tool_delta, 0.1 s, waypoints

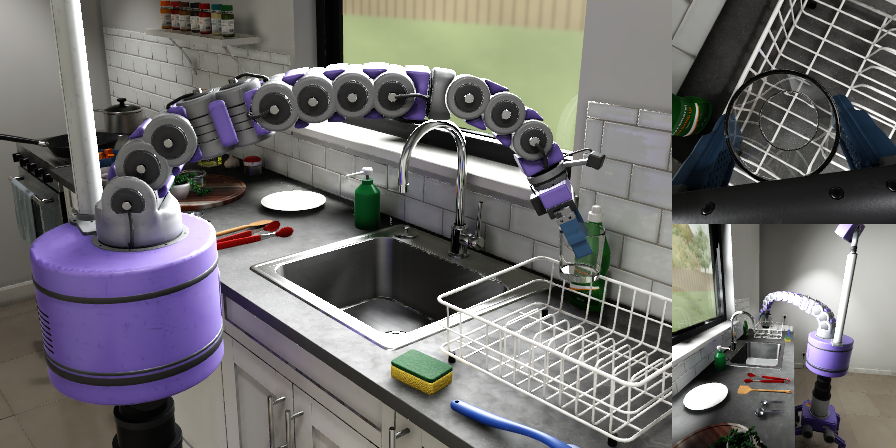R 438 485 1268, 47 87 -13, -26 0 -97, 82. Base. Camera 1613, -1 33 94, 100 2 0

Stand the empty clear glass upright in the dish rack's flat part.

R485491524500500500491 B500500500
